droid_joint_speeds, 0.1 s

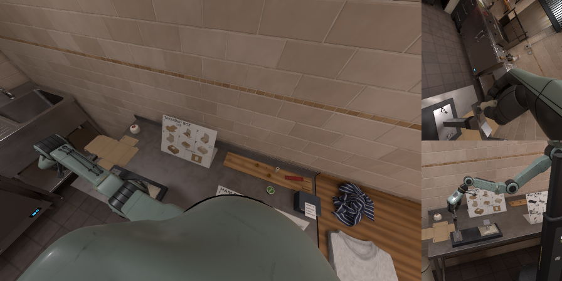R joints -86 49 62 10 -69 -44, 110 801 330, 28 21 -94, -55 83 2, 9, tips 20 40 148, 31 69 150, 7 67 149, -13 51 67. Torso joints 842. Base. Head 24 53. Camera 98 31 964, 55 24 -80, 41 -91 0

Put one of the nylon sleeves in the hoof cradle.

[-0.01, 0.00, -0.07, 0.00, 0.07, -0.01, 1.00, 0.000, 0.000, 0.000, 0.000, 0.000, 0.000, 0.000, 0.000, 0.000, 0.000, 0.000, 0.000, 0.000, 0.000, 0.000, 0.00, 0.00, 0.00]
